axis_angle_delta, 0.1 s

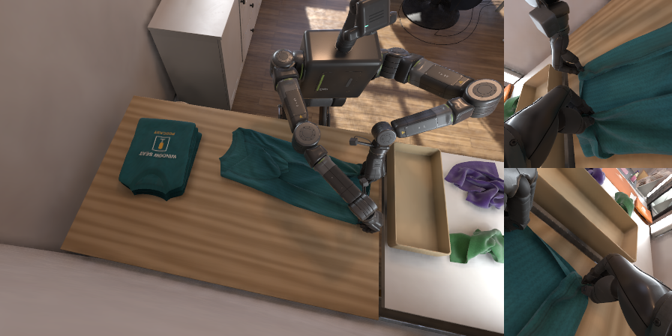R 620 91 20, -2 -14 -99, 19 97 -14, 0, tips 14 40 124, 22 51 126, 3 49 127, -13 47 121, -27 49 109. L 442 110 55, -12 0 -99, -99 1 12, 0, tips 14 -43 124, 22 -52 126, 3 -51 126, -13 -47 121, -27 -49 109. Base. Camera 842 -348 1070, -40 0 -92, 2 100 -1

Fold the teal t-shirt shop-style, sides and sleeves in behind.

right position: 0.0 0.0 0.0; thumb: 0.6 3.6 -2.0; index: -0.3 -2.1 -1.0; middle: 0.2 -1.3 -0.7; ring: 0.0 0.0 0.0; little: 0.0 0.0 0.0
left position: 0.7 0.0 -1.2; rotation: -0.45 0.89 -0.04 0.6; thumb: 0.5 -3.6 -2.0; index: -0.3 2.3 -1.1; middle: 0.2 1.2 -0.6; ring: 0.0 -0.1 0.0; little: 0.0 0.0 0.0
base: 0.0 0.0 0.0
